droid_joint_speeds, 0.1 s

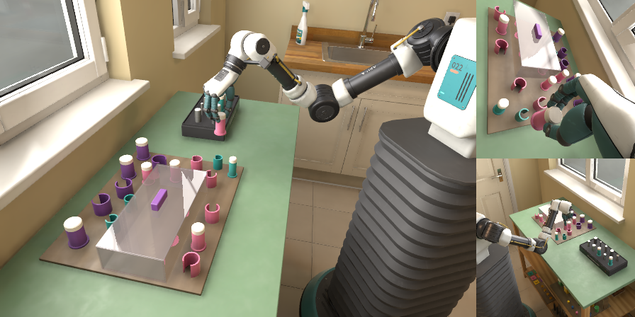R joints 41 21 93 36 -99 -17, 579 -306 181, 0 0 -100, 90 43 0, 24, tips 15 24 124, 24 62 126, 7 64 125, -10 42 56, -22 42 51. Torso joints 378. Base. Camera 785 558 616, -25 -80 -55, -96 27 5

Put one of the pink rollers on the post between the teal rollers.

[-0.20, 0.64, 0.02, 0.35, 0.27, 0.47, 0.91, 0.000, 0.000, 0.000, 0.000, 0.000, 0.000, 0.000, 0.000, 0.000, 0.000, 0.000, 0.000, 0.000, 0.000, 0.000, 0.000, 0.000, 0.000, 0.00]
